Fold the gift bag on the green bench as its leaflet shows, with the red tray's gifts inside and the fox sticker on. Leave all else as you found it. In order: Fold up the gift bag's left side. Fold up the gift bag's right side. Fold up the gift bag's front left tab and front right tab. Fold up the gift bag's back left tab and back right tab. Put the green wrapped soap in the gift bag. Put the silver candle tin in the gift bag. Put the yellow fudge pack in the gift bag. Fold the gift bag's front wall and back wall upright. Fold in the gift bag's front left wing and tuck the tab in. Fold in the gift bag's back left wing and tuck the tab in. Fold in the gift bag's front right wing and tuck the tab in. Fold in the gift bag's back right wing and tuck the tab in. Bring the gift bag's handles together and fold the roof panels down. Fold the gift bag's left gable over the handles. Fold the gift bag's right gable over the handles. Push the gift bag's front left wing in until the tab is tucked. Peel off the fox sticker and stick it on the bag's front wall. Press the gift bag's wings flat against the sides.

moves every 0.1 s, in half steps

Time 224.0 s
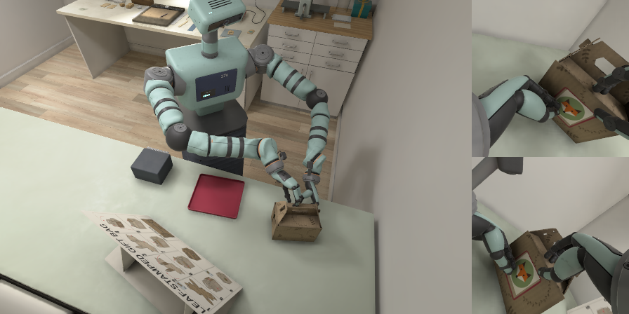C549 R552688365521586453550449430020t513523605i518556605m503556605e457649401 L561706367423530443436468570000t510469604i518463604m503459605e589666478

L499512497
Li502493502
Li502493502
Li502493502
R500514500t500497500i499502500m500495499 L497500501i502493502
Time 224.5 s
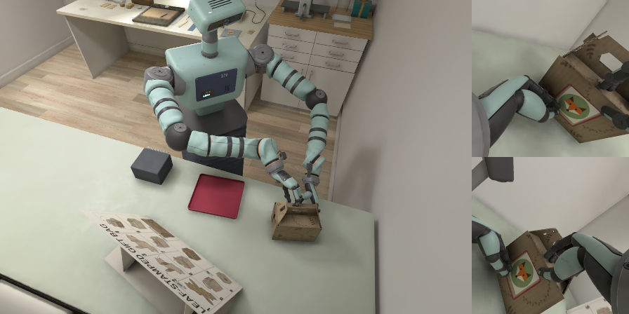C549 R552688365521586453550449430020t513523605i518555605m504556606e457649401 L561708367424530443436468569000t510469604i518463604m503460605e589666477

R500504504t500495500i499505500m500498499 L500498511t500503500i503488503m500494501
R499494508i499506500m500499499 L503494523t500514501i503478504m500484502
R496482514i500504500m500500499 L510490531495502491500t501520501i502471503m500481501
R491472520503504499500m500502500 L517484532491506481500t501517500i500476499m500486499
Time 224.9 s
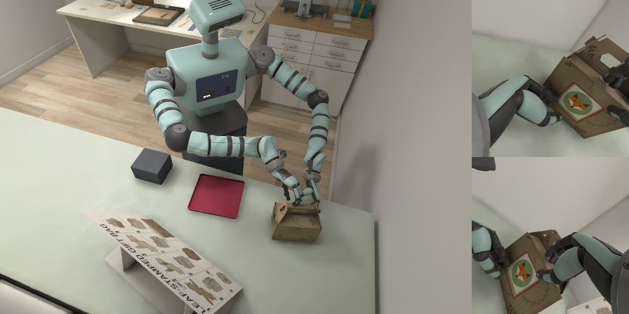C549 R551686367520587454550451429027t513519605i517560605m504556605e456648401 L563707371424533443435472571026t511482605i521443609m503444606e592669483

R478472525509510495500m500505500 L519482526490508474500t501509500m500489499
R464482528513514490500e480494491 L517484516488510468500i498491497
R458492525516516489500m500503500 L518486508489512466500t501500500i499498498
R459496519516518489500 L520486505489512466500i499501500
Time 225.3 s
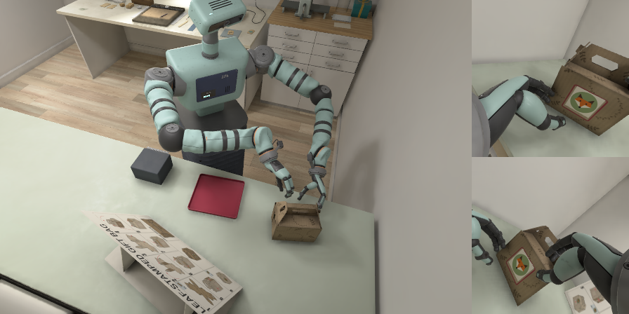C549 R544683373522589461538455419030t513518605i518561605m504560605e452647399 L569705374430546446437495577041t511488604i519432605m503436605e595666486

R460498511516520488500 L518486504488512468500i499503500
R460502506517518490500 L518486504488512468500
R461504498516518489500 L519488502488510468500
R462510492516518489500 L517488497489510466500t501499500i500501500
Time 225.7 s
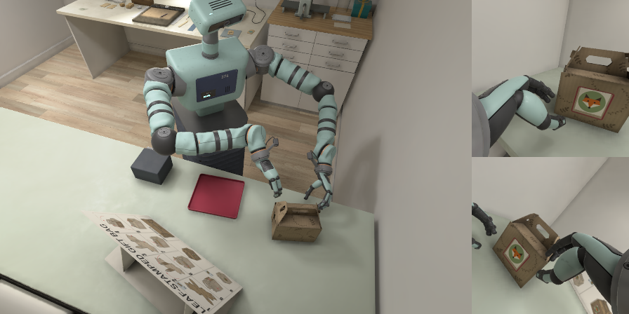C549 R536684373525592469522463410030t513518605i518561605m504560605e446649397 L574703374438557446445517582040t512487604i518434606m503436605e597662487

R463510485516518489500 L517488492491510467500
R463512484516518489500e476506496 L516488489490510469500
R464512482516518489500 L516488489488512468500
R469512482516518489500 L515488487488512468500
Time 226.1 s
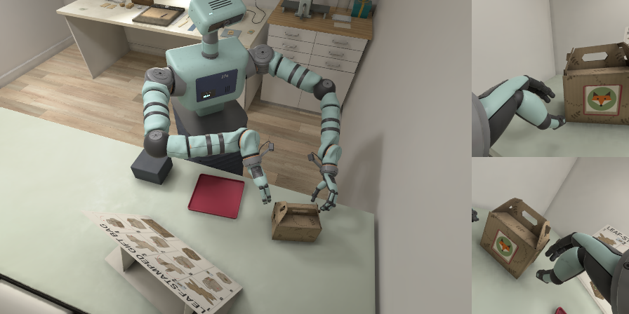C549 R529688369529593477507474404030t513518605i518561605m504560605e440651396 L579701371449567446460537584039t513487604i518435606m503436605e596657484

R477516474516518489500 L512488483489510466500
R484516467516518489500 L509488480487510466500
R495520458516518489500 L504488471488510468500
R503522453514516489500 L499488462488510468500
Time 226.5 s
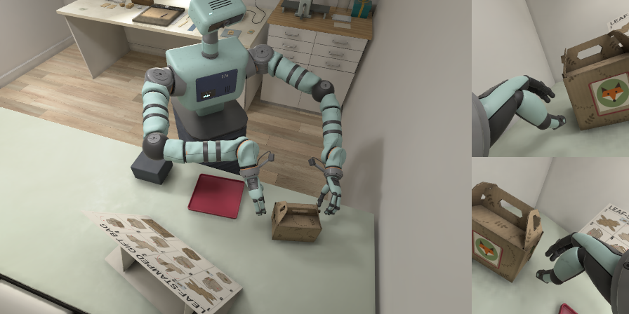C549 R527692361534593484491486401030t513518605i518561605m504560605e438653396 L581699364462573443478553582039t513486604i518435606m503436605e593655478

R510520458510514491500 L492488455488510468500
R515516467507510494500 L485488450490510469500
R518512480503504497500 L477492459492506479500
R517508490501502498500 L473496473495502491500
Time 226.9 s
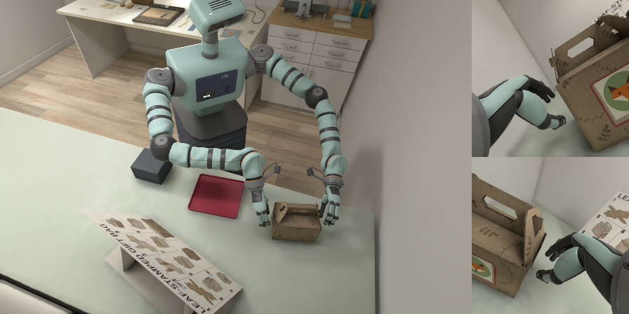C549 R531697354536592487485492401030t513518605i518561605m504560605e444656397 L578698354472575440494561579039t513486604i518435606m503436605e584656468

R512502499 L483498488
hold
L496496505
hold
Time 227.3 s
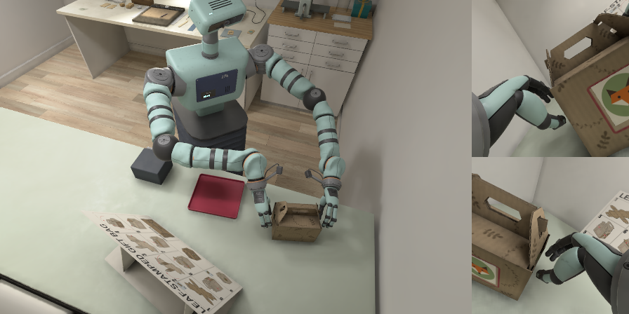C549 R532697354536592487485492402030t513518605i518561605m504560605e445656398 L577698353472575440494561579039t513486604i518435606m503436605e582656466

R499498502
R504498502 L491498505499498497500
R508496501 L485498504
R508496501 L485496504501500498500
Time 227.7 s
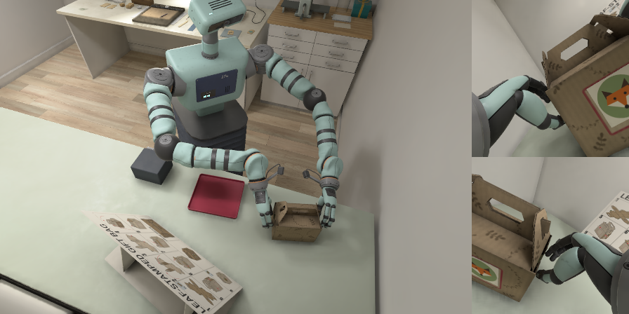C549 R533697354536592486485492402030t513518605i518561605m504560605e447657398 L575698353474575440494561579039t513486604i518435606m503436605e582657467

R507496503 L487496505
R505496502 L489496504
R505496502 L489498504
L489498504
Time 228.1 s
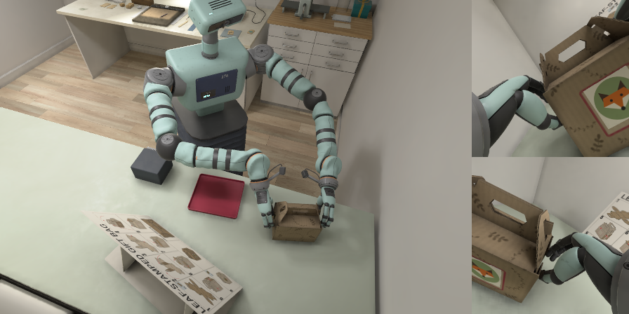C549 R534697354536592486484492402030t511519604i517561605m504560605e448657399 L575698353474576440494561579038t511486604i517435605m503436605e583657467

Rt501499500 Li501501500
R503496503i502500501
Rt502499500 Lt502500501
hold
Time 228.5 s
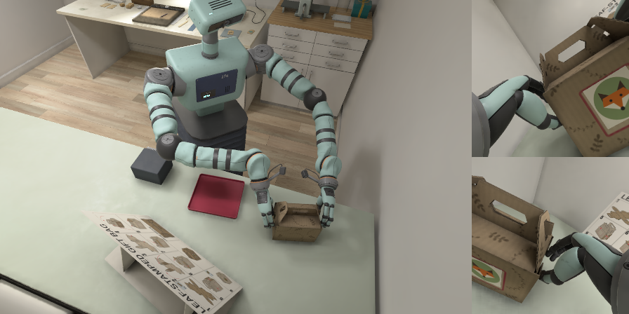C549 R534697354536592486484491402030t511518604i517560606m504560605e448656399 L575698353474575440494561579038t511486605i517435605m503436605e583657467

Rt503499500i502500500 Lt503500501i502502500
hold
R505498502
R507496503i502500500 L488498503t503500500i502502499
R507496503t504499501
Lt504500499i503503499
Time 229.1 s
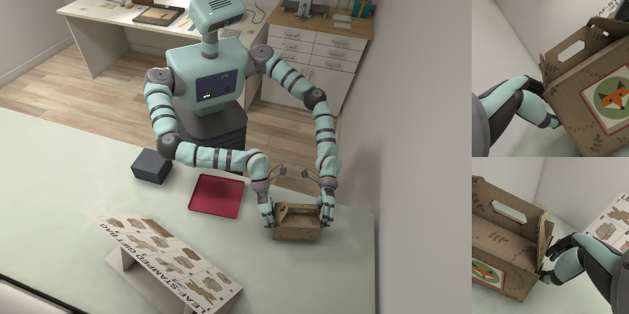C549 R535697354536592486484491402030t511518604i517560605m504560605e449656399 L575698353475576440494561579038t511486605i517434605m503436605e583657468

Li503503500
Rt505498501
Ri503500500 Lt504500500i503504500
Rt506498500 Lt505500500
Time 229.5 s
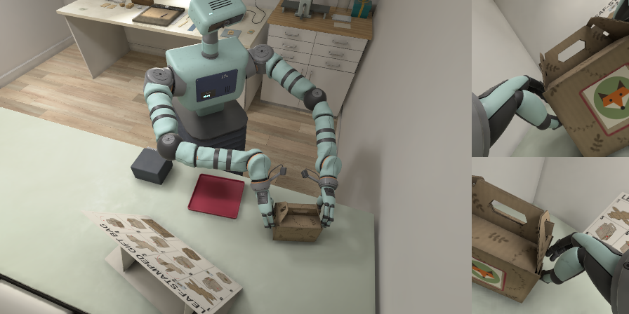C549 R535697353536592486484492402029t511519605i517561605m504560605e449656399 L575698353475576440494561579038t512486604i517434605m503436605e583658468

hold
Li503504500
R502496505 L489496504499500502500t505500501
R498496504499496497500i502500501 L494496504i504504501
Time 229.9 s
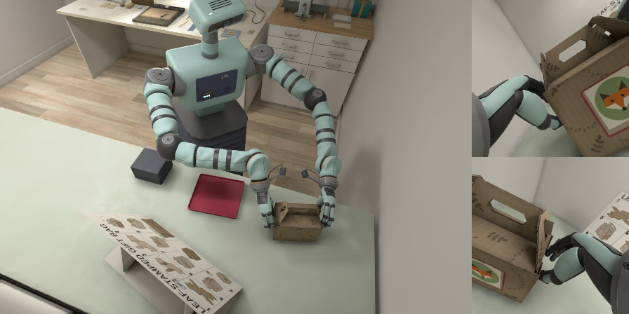C549 R534697354536592486484491402030t513518604i519560605m504560605e448657399 L575698353475575439493561579039t513487604i518436605m503436605e583658468

R495496502 L497498503
R490496502t505498500 L500498504i502503500
R485496504500498500500t504499500e491494496 L507498503501500498500
R481496503i499501499 L514496502t501499500i499501500
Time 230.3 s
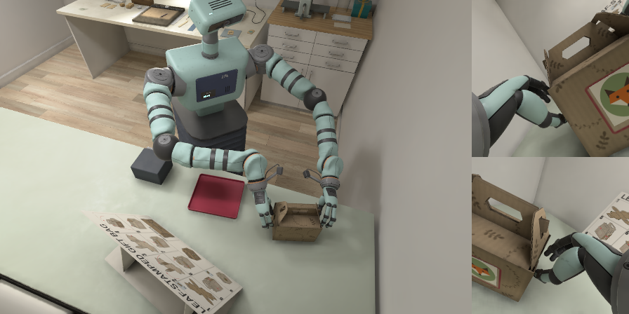C549 R532697354537592487486491401031t517516605i520560606m504560605e446656398 L577698353475575439493561579037t517486605i521439605m503436605e583657467

R486496502t497501500i498500499 L509496504t498499500i498498500
Rt496501500 Lt496500500i497497500
Rt496501500
hold
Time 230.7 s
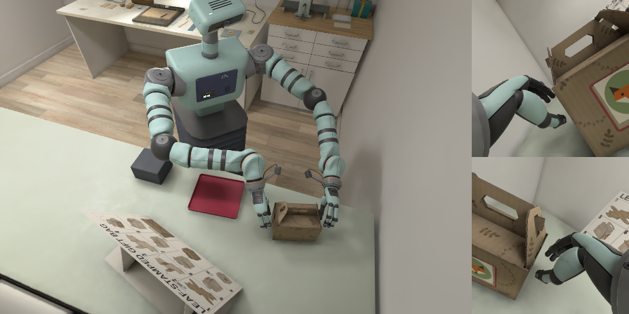C549 R531697354537592487486491401030t513517604i518560605m504560605e444656397 L578698353475576439493561579038t513486605i518436606m503436605e582657467

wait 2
L496496505
R499496502 L495494506
hold
L498496505
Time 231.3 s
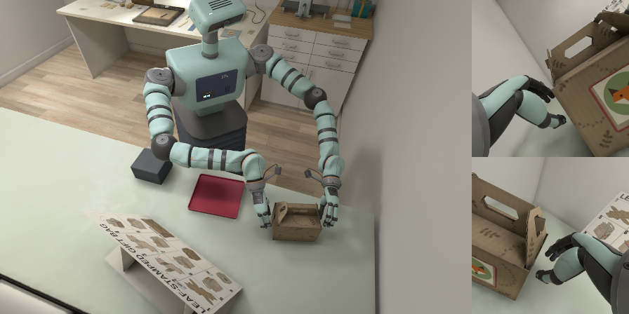C549 R531697354537592487486491401030t513518604i518560605m504560605e444656398 L578698353475576439493561579038t513486605i518436606m503436605e583657467

hold
hold
R481486509t500495500i500505500m500505500 L512490518t500504500i500496500m500496500
R462474516t500490500i500511500m500511500 L526480536t500509500i500491500m500491500
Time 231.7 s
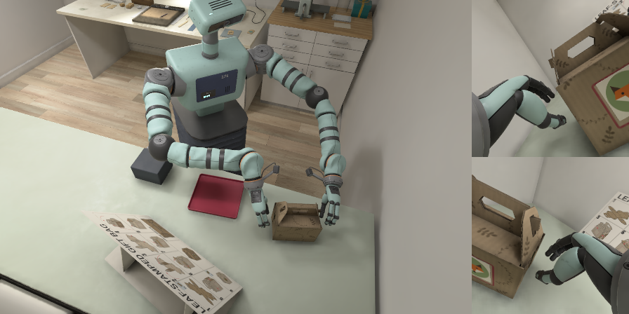C549 R528695355537592487486491401035t513516605i518563605m504563605e442655397 L580697355475576440493561579041t513488605i518434606m503434605e585656469

R460462526t500485500i500516500m500516500 L524468548t500514500i500486500m500486500
R463452534t500482500i500518500m500518500 L519462556t500517500i500483500m500483500
R468446538t500484500i500512501m500515501 L514458561t500513499i500490500m500487500
R469446541i500508500m500510500 L511458564i500494499
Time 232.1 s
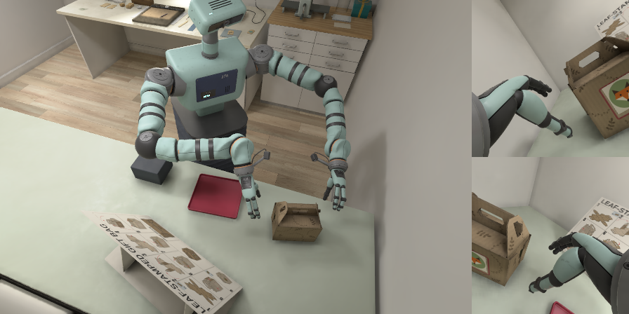C549 R521685362537592486486491401075t513495605i518583606m504583606e433651395 L585689368475576439493561579076t513505605i518417606m503416605e595652482

R469444541i500504500 L511458564
R470446537 L511460560t500501500
R480468524 L503476537i500499500
L499492513
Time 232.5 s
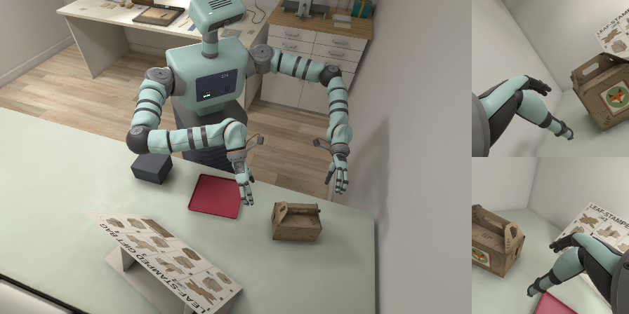C549 R516677368537592486486491401080t513493604i518586605m503586605e428646395 L587682378475575439493561579080t513507604i518415605m503415605e602647493

hold
hold
R499496502
hold
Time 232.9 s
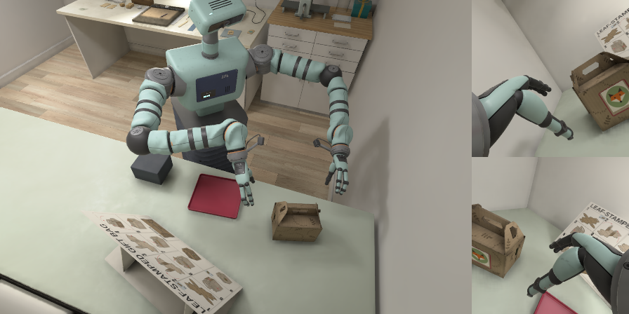C549 R516677368537592487486491401080t513493604i518585605m503586605e428645395 L587682377475576439493561579079t513507604i518415605m503415605e602647493

R498494505
Re502494501
hold
hold
